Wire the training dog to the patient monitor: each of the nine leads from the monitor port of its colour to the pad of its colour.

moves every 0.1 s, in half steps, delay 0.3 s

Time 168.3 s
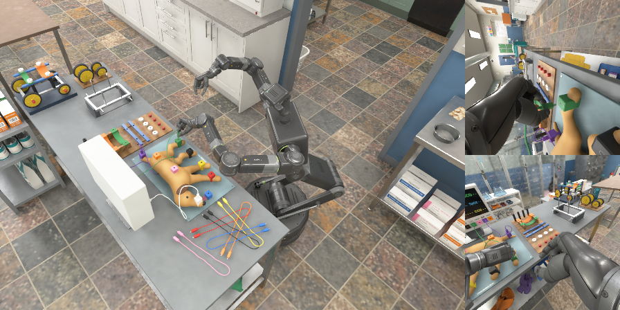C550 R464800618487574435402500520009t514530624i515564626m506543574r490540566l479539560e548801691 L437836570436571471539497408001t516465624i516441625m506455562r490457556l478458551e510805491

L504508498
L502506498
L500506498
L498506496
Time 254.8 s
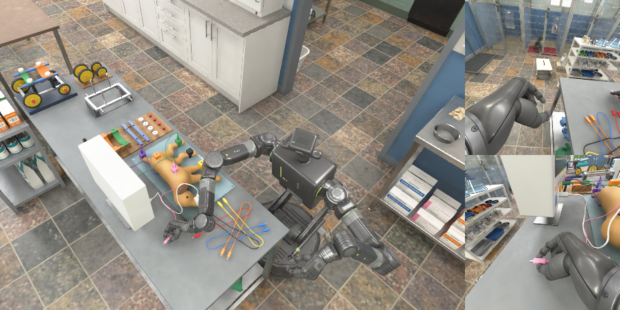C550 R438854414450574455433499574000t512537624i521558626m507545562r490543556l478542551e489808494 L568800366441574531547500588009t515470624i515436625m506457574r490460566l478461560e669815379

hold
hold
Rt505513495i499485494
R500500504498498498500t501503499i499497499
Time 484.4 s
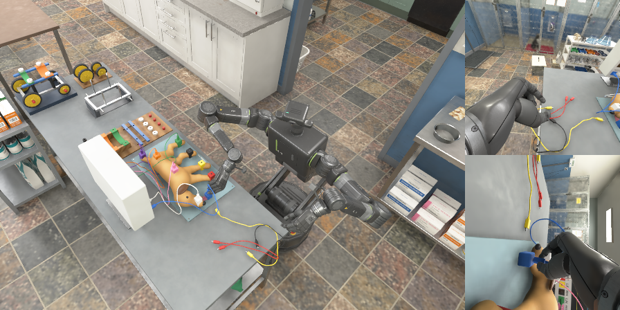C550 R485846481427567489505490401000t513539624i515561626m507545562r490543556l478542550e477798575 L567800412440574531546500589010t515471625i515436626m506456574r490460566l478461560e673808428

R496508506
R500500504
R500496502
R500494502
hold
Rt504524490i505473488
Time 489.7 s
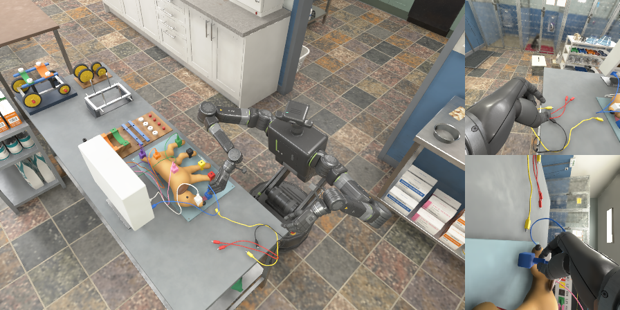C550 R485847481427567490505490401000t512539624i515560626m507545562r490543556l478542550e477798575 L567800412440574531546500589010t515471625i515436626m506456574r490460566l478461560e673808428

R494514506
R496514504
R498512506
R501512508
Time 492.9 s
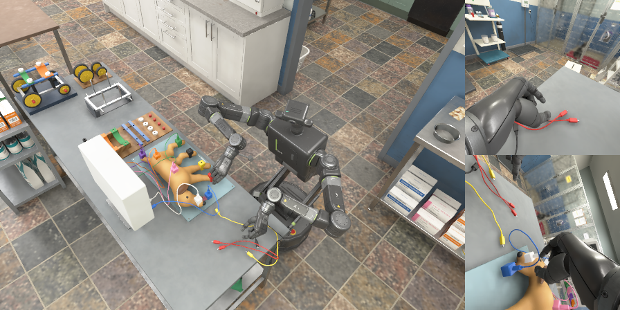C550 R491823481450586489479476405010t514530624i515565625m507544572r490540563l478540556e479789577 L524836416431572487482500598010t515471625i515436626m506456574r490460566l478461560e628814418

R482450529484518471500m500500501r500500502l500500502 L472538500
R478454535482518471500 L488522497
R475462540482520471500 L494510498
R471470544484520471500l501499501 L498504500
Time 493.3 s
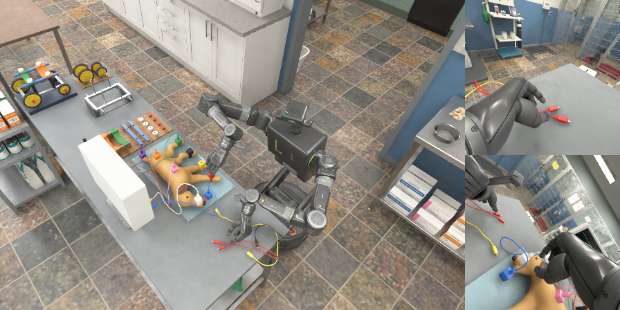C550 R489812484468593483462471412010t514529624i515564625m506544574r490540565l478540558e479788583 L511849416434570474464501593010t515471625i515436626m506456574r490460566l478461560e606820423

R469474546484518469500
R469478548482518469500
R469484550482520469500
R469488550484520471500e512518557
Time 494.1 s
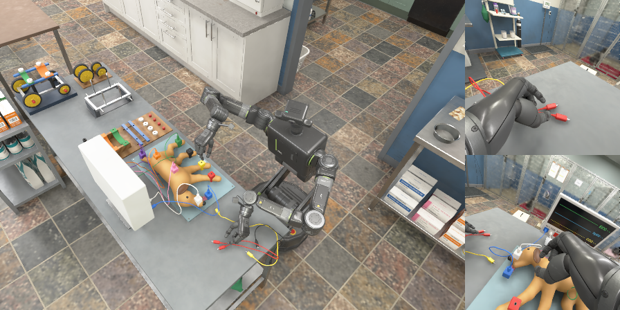C550 R478802501501594465429476434010t514529624i515564625m506543574r490540566l479539560e481794605 L509852416434570474464500593010t515471625i515436626m506456574r490460566l478461560e604822423

R469494550484520469500
R469494550484520469500
R471494548484518473500
R473494546484516475500
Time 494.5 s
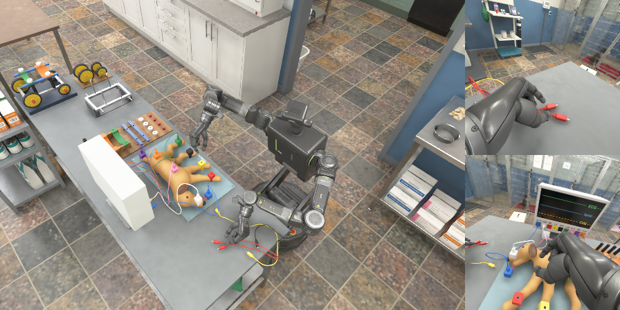C550 R471801511515587453417485446010t514529624i515564625m506543574r490540566l479539560e484800616 L509851416434570474464500593010t515471625i515436626m506456574r490460566l478461560e604822423

R480496535489514479500
R487496523493508486500
R495496512495504492500
hold
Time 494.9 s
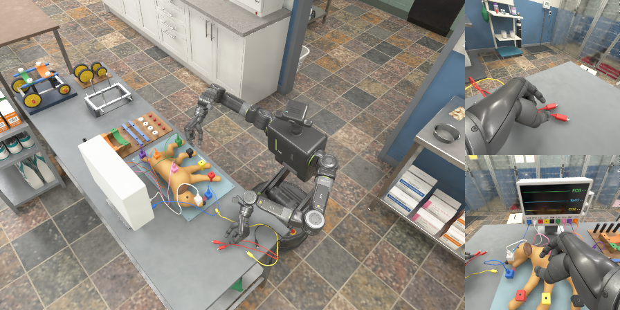C550 R466800520524577441409497458010t514529624i515564625m506543574r490540566l479539560e488804625 L509851416434570474464500593010t515471625i515436626m506456574r490460566l478461560e604822423

hold
hold
hold
hold
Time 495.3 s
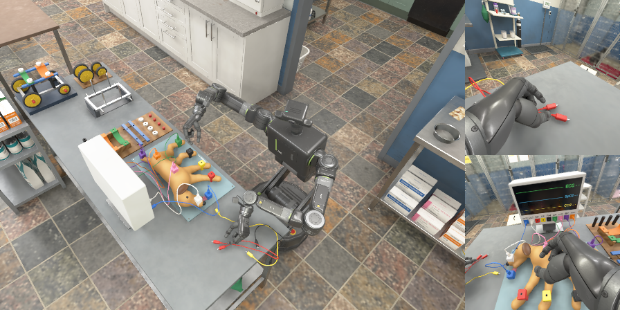C550 R464800523526574438408500461010t514529624i515564625m506543574r490540566l479539560e490806628 L509852416434570474464500593010t515471625i515436626m506456574r490460566l478461560e604822423

R506498498 L504496498
hold
R506498498
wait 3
L483514479502498500500
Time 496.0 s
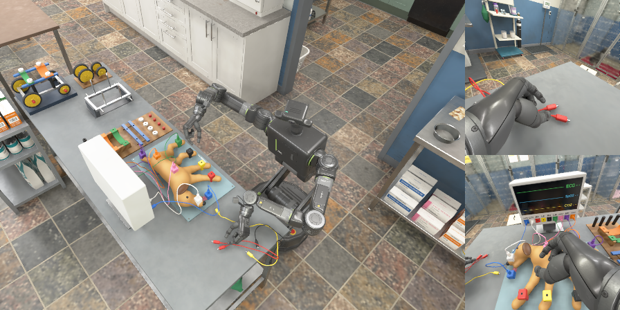C550 R465800522526574438408500461010t514529624i515564625m506543574r490540566l479539560e490806628 L509851416434570474464500593010t515471625i515436626m506456574r490460566l478461560e605822423

L463530462502498498500
L466538464
L483532483e486510507
L498522496
L504512500
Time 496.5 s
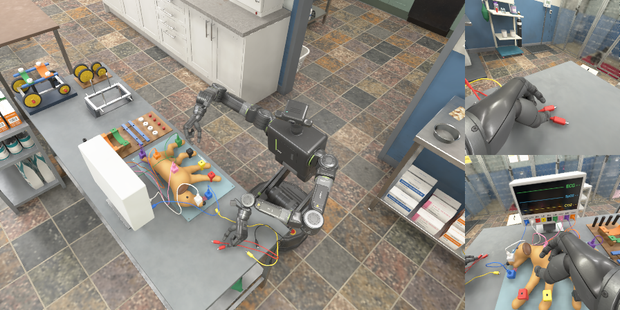C550 R465800522526574438408500461010t514529624i515564625m506543574r490540566l479539560e490806628 L506854412434571474463500593010t515471625i515436626m506456574r490460566l478461560e602823424

L508506505
L510502507
L508500507
hold
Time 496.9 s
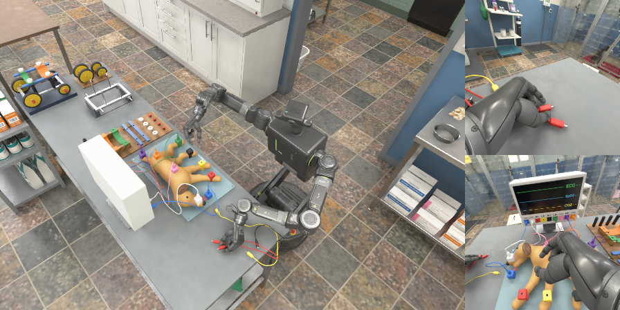C550 R465800522526574438408500461010t514529624i515564625m506543574r490540566l479539560e490806628 L503860410435571474463500593010t515471625i515436626m506456574r490460566l478461560e601825425

hold
hold
Lt499495500i501506500
hold
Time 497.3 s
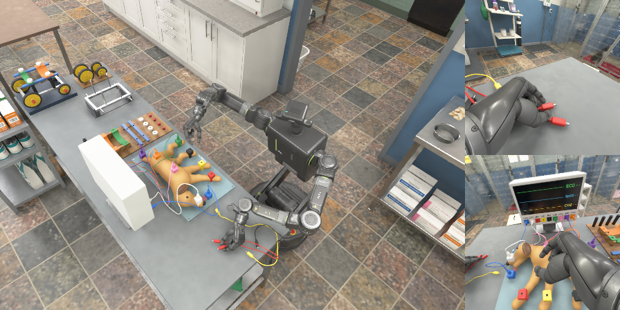C550 R465800522526574438408500461010t514529624i515564625m506543574r490540566l479539560e490806628 L505860411435571474463500593009t516470625i515436626m506456574r490460566l478461560e602825425

Lt499494500i501506500
Lt498494500i500506500
Lt499494498i501506498
L502496498t500485494i502515494m500500497r500499498l501500498
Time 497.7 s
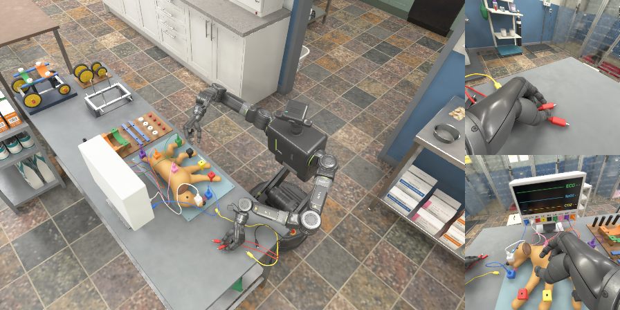C550 R465800522526574438408500461010t514529624i515564625m506543574r490540566l479539560e490806628 L505860411435571474463500593004t517467625i516440626m506456574r490460566l478461560e602825425

L502480500t501476489i504523488r500500497
R504496500 L502458500500500498500t501477491i504521491m500500497r500500497l501499497
L502436500496508494500t501486495i502514495m500500497r500500497
L504426500491516491500t501489497i501511496m500500497r500500497l501500498e509454491
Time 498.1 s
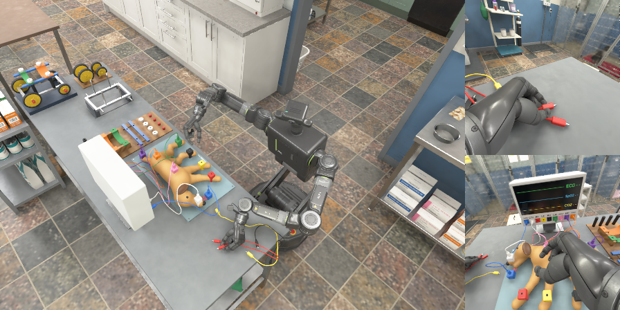C550 R465800522526574438408500461010t514529624i515564625m506543574r490540566l479539560e490806628 L505860411435571474463500593001t516465625i516443626m506456573r490459565l479461559e602825425

L502420498489526487500m500500497r500500497l500500498e517446489
L502418498487530483500m500500497r500500497l500500498e519446491
L502420498485534481500m500500497l500500498e520452493
L502420498485534483500m500500497r500499497l500499498e522454495
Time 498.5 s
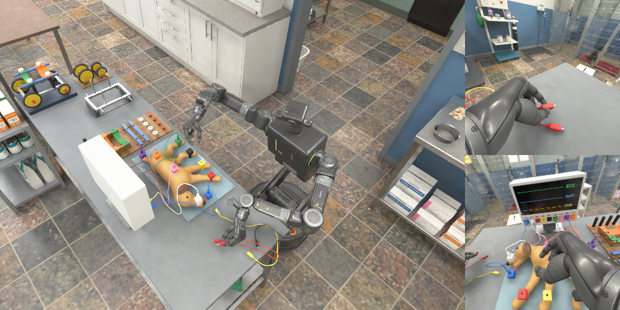C550 R465800522526574438408500461010t514529624i515564625m506543574r490540566l479539560e490806628 L505848411436573476470505595001t515465624i516442625m507456569r490460561l479460556e602820424

L500420498485534483500e518452497
L500418498485532483500m500500497l500499498
L502422500485532481500t502488496m500499498r499499499
L500420502485534481500
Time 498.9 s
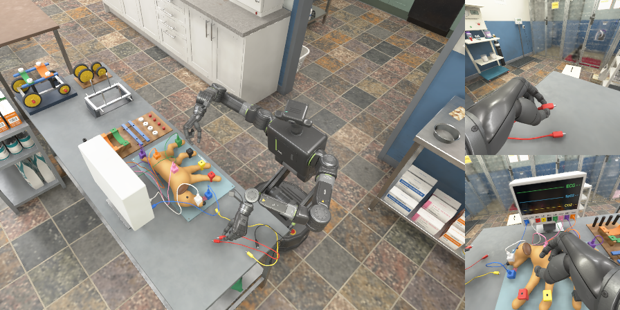C550 R465800522526574438408500461010t514529624i515564625m506543574r490540566l479539560e490806628 L504832411441579483494517598001t515465625i516442625m507456565r490459558l479460553e606810422

L501420508485534481500
L499422516485534483500r500498499l500499500e505456508
L496426528485534483500e495452512
L494434538485534481500
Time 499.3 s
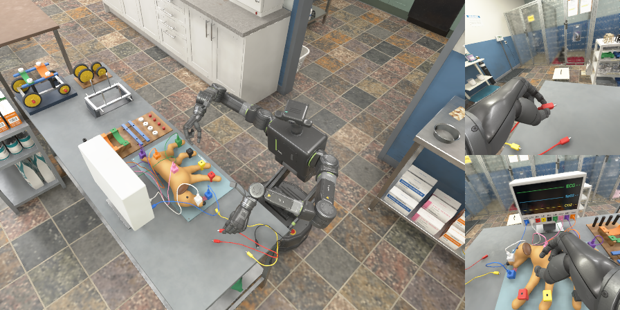C550 R465800522526574438408500461010t514529624i515564625m506543574r490540566l479539560e490806628 L504817411449585487519526595001t516465624i516442625m507455563r490458556l478459551e609801422

L491448551485532481500
L490458561485532483500
L488470569485532483500
L489482573487534481500
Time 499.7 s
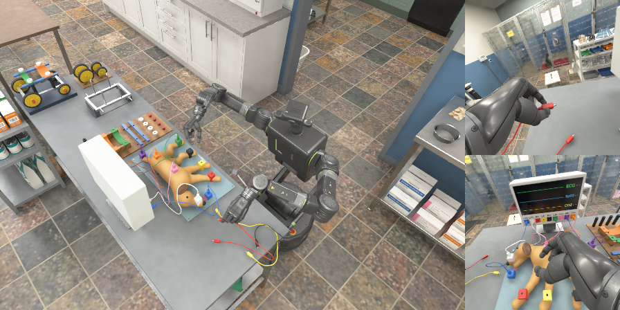C550 R465800522526574438408500461010t514529624i515564625m506543574r490540566l479539560e490806628 L503803417457590489544532584001t516465624i516442625m507455563r490457556l478458551e610792424

L489492575487534481500
L488500569487530483500
L495500544491520491500e483486513
L501498516
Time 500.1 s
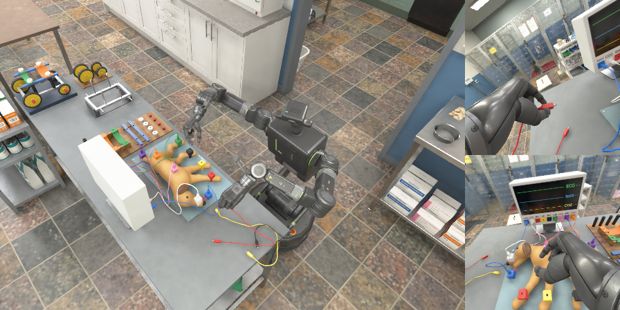C550 R465800522526574438408500461010t514529624i515564625m506543574r490540566l479539560e490806628 L501798431467594488566532568001t516465624i516442625m507455563r490457556l478458551e605787427

L504498502500502500500
hold
hold
hold
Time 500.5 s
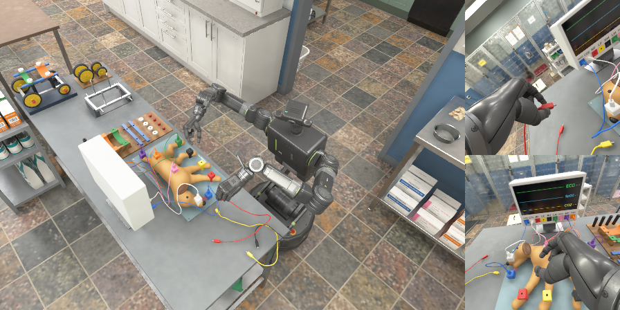C550 R465800522526574438408500461010t514529624i515564625m506543574r490540566l479539560e490806628 L499799439471595487575531558001t516465624i516442625m507455563r490457556l478458551e603784430

hold
hold
L498502528492512495500
L492506559483524491500
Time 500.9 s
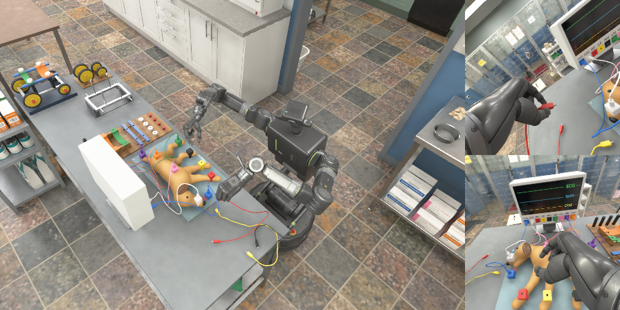C550 R465800522526574438408500461010t514529624i515564625m506543574r490540566l479539560e490806628 L499799439471595487575531558001t516465624i516442625m507455563r490457556l478458551e602784430

L489508579477532489500
L491506577478532493500
L491508577476532496500
L491508577476532496500e477486520
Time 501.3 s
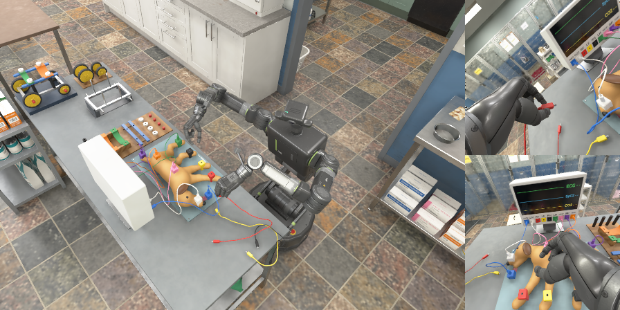C550 R465800522526574438408500461010t514529624i515564625m506543574r490540566l479539560e490806628 L498800446473595483582531547001t516465624i516442625m507455563r490457556l478458551e600784431

L491508577476532496500
L491508577476532496500
L491508577476532496500
L493510575476532496500
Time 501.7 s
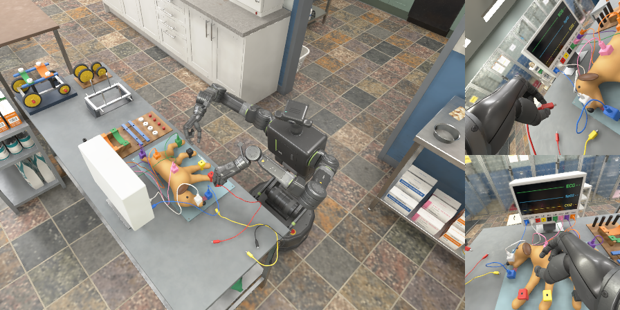C550 R465800522526574438408500461010t514529624i515564625m506543574r490540566l479539560e490806628 L496802459473593474591534525001t516465624i516442625m507455563r490457556l478458551e596782434

L493510575476532496500
L493510575476532494500e470484532
L491512577476532494500
L491514575476532496500
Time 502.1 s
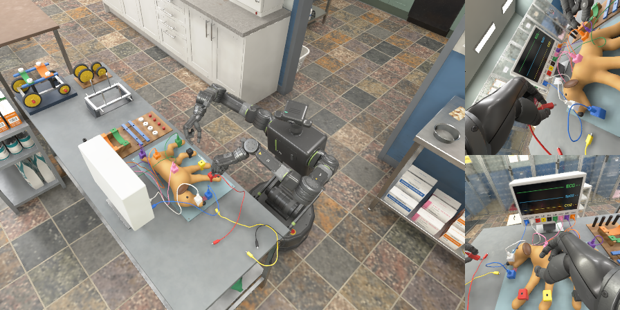C550 R465800522526574438408500461010t514529624i515564625m506543574r490540566l479539560e490806628 L493804476468588464595532495001t516465624i516442625m507455563r490457556l478458551e590780438

L493522573476532496500
L493526571476532496500
L494534567476532496500
L496542560476532496500
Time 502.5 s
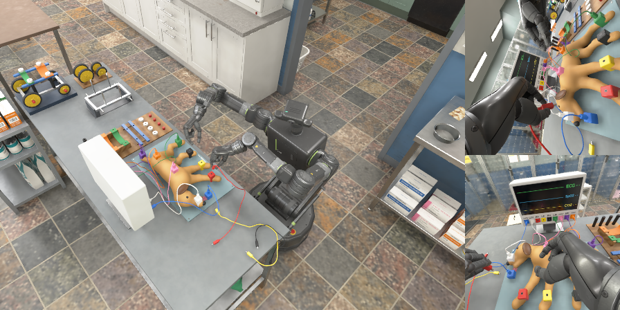C550 R465800522526574438408500461010t514529624i515564625m506543574r490540566l479539560e490806628 L490807491463582457592525469001t516465624i516442625m507455563r490457556l478458551e584778445

L497552550476532496500e475508522
L497558542476532496500
L500566530476532496500
L503572518478530495500
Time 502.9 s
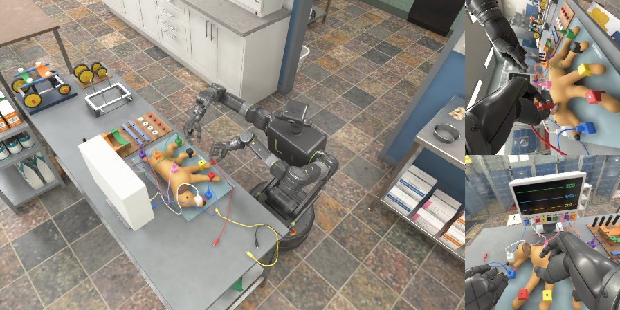C550 R465800522526574438408500461010t514529624i515564625m506543574r490540566l479539560e490806628 L488813503457576452584516449001t516465624i516442625m507455563r490457556l478458551e578778450

L503566508486522497500
L502554504494510498500
L504538502
L504520502
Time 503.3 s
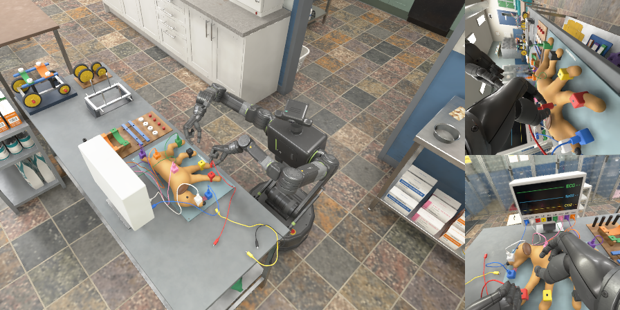C550 R465800522526574438408500461010t514529624i515564625m506543574r490540566l479539560e490805628 L487828509448569450570502429001t516465624i516442625m507455563r490457556l478458551e574782452

L504508500500500500500
hold
L502498498
hold
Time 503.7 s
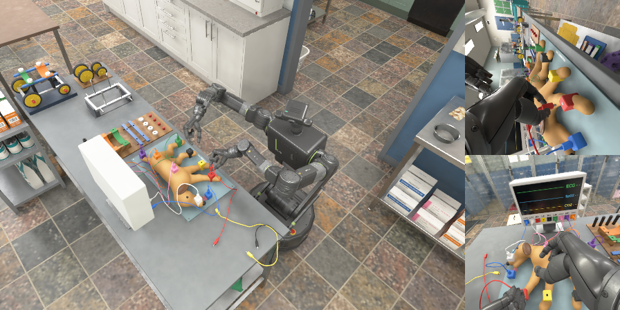C550 R465800522526574438408500461010t514529624i515564625m506543574r490540566l479539560e490805628 L487835510447569451568500427001t516465624i516442625m507455563r490457556l478458551e573787451

hold
hold
L504502498
L504508498500500498500e498500502
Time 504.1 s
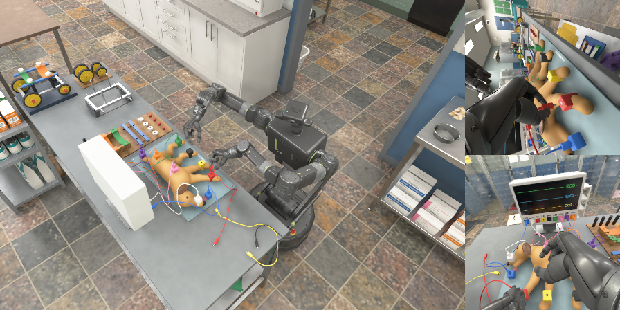C550 R465800522526574438408500461010t514529624i515564625m506543574r490540566l479539560e490805628 L487836510447569451568500427001t516465624i516442625m507455563r490457556l478458551e573787451

L504512498e498500502
L502512500
L502510500
L504510500
L504510498
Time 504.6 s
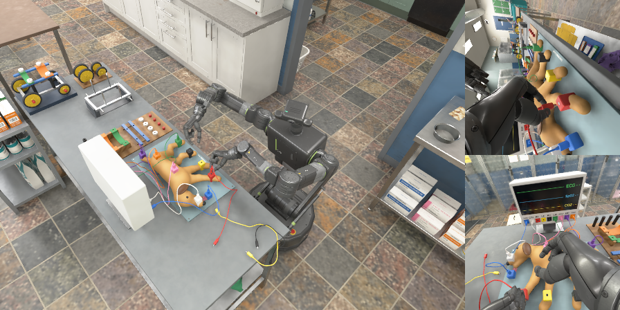C550 R465800522526574438408500461010t514529624i515564625m506543574r490540566l479539560e490806628 L487838509447569451568500427001t516465624i516442625m507455563r490457556l478458551e573787451

L504510498
hold
Lt501487496i502514495
Lt502484494i503517493
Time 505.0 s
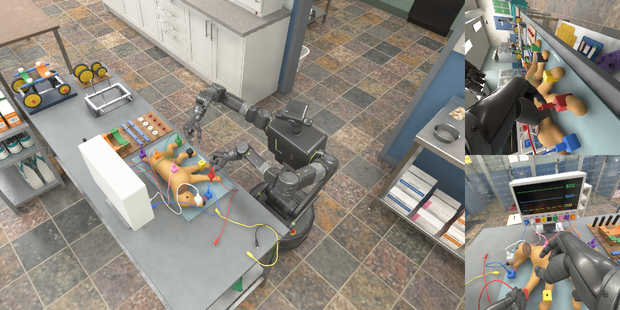C550 R465800522526574438408500461010t514529624i515564625m506543574r490540566l479539560e490805628 L487840509447569451568500427001t516465624i516442625m507455563r490457556l478458551e572789451

Lt502482493i504519492
Lt502479492i504521491
L502504496t503474489i504527487
L502508496
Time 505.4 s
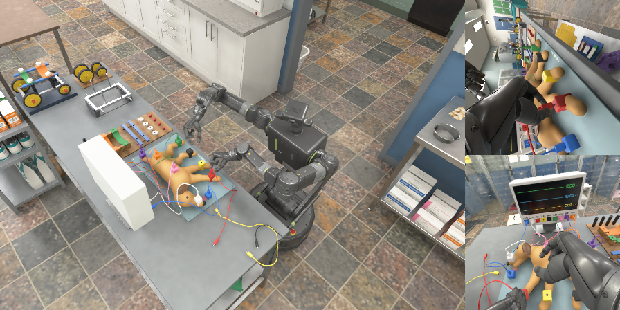C550 R465800522526574438408500461010t514529624i515564625m506543574r490540566l479539560e490805628 L487840509447569451568500427001t516465624i516442625m507455563r490457556l478458551e572789451

L504512494
L504514494t504474489i504527487
L503516492
L503516492
